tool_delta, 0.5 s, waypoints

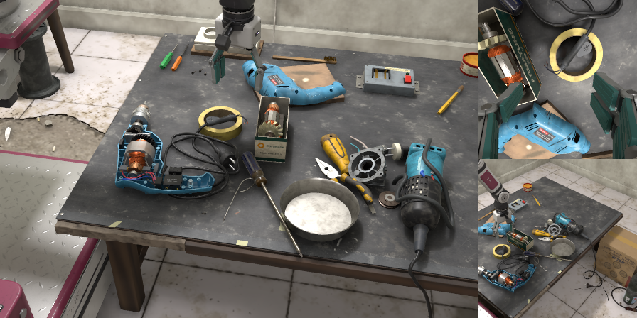R 3 670 1046, 1 100 1, -90 1 43, 84. Camera 800, 0 65 76, 100 -1 0

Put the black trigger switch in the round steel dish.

R601509498501500558488
